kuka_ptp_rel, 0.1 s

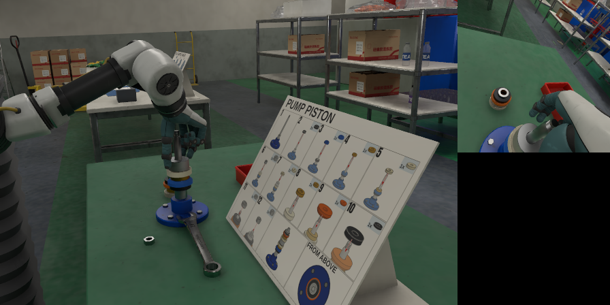R joints 18 27 96 56 -86 -31, 485 -289 941, -8 10 -99, 75 66 1, 62, tips 15 8 124, 24 85 125, 6 85 125, -10 41 63, -22 40 57. Torso joints 444. Base. Camera 241 -1144 1209, 38 88 -29, 91 -40 -4

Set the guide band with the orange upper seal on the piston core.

PTP_REL {A1 0.79, A2 0.18, A3 1.10, A4 0.06, A5 -1.15, A6 1.16}
GRIP(62.7)
